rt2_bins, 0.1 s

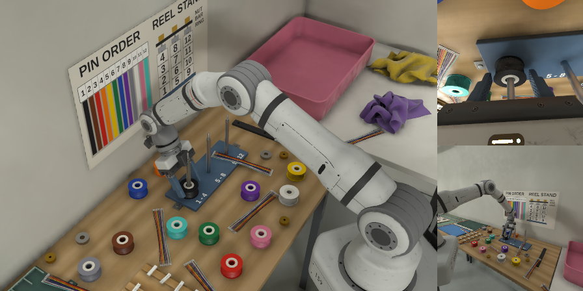R 324 -500 820, -27 37 -89, -81 -59 0, 66. Base. Camera 627 495 1896, -27 -70 -66, -93 36 1

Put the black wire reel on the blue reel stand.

0 128 128 128 128 128 128 93 128 128 128
